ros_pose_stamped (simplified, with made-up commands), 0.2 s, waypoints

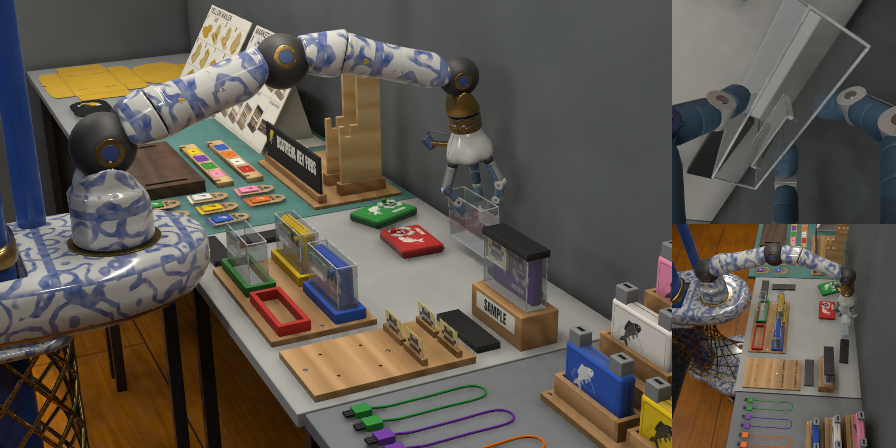R 738 -68 113, 16 0 -99, 99 -1 16, 45, tips 0 -34 146, 24 16 145, -24 16 145. Base. Camera -210 -1692 780, 35 87 -35, 92 -39 -4
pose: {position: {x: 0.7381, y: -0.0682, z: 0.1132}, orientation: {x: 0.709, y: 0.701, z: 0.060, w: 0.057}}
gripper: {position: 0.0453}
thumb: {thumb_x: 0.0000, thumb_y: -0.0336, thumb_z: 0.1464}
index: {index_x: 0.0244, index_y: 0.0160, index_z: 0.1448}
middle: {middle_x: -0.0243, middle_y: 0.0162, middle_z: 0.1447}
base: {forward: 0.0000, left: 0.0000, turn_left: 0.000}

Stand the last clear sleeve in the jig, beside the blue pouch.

pose: {position: {x: 0.7074, y: -0.0755, z: 0.1589}, orientation: {x: 0.780, y: 0.623, z: 0.053, w: 0.038}}
gripper: {position: 0.0285}
thumb: {thumb_x: 0.0000, thumb_y: -0.0227, thumb_z: 0.1435}
index: {index_x: 0.0179, index_y: 0.0106, index_z: 0.1426}
middle: {middle_x: -0.0178, middle_y: 0.0105, middle_z: 0.1424}
base: {forward: 0.0000, left: -0.0001, turn_left: 0.000}
